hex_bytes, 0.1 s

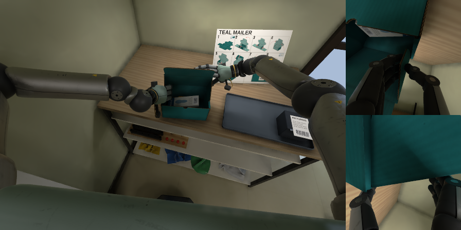R 142 503 574, -93 38 3, -37 -90 -24, 117, tips 0 -69 145, 23 66 146, 0 66 147, -23 66 147. L -38 499 494, 30 57 76, -95 20 22, 1, tips 0 11 144, 23 -8 147, 0 -8 147, -23 -8 146. Base. Head 6 54. Camera 1484, 0 82 58, 100 0 0

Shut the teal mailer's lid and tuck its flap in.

80080080080080080013A80080C7FB800800800800800800800800800800800800800800800F8980081C8008007E27FF8007DB7FF8007E17FF800800800800800
